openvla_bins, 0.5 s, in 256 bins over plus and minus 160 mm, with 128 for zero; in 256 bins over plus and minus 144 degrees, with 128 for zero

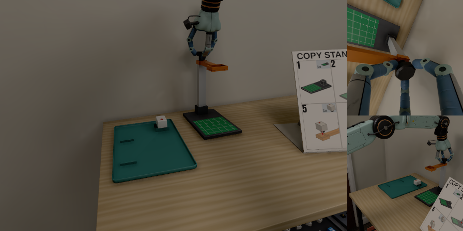R 103 -228 788, -8 76 65, -14 -65 75, 33, tips 0 -23 145, 22 12 146, -21 12 144. Base. Camera 355, -4 -92 -39

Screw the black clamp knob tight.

129 126 127 127 140 138 32 128 128 128 129 128 128 129 129 128 128 128 128
